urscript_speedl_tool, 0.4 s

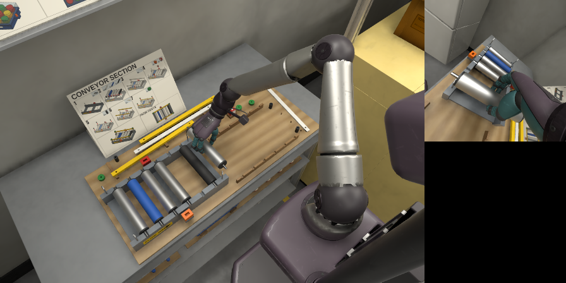R -32 959 622, -4 100 -3, -78 -5 -62, 34, tips 15 23 125, 24 71 126, 7 71 126, -10 43 56, -22 42 51. Base. Camera 1130, -1 83 56, 100 1 0

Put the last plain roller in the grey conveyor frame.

speedl(in_tool([-0.009, 0.162, 0.114, -0.10, -0.01, 0.00]), a=5)
rq_move(206)
set_thumb([0.001, 0.005, 0.000])
set_index([0.000, 0.000, 0.000])
set_middle([0.000, 0.000, 0.000])
set_ring([0.000, 0.000, 0.000])
set_little([0.000, 0.000, 0.000])
set_base([0.000, 0.000, 0.000])
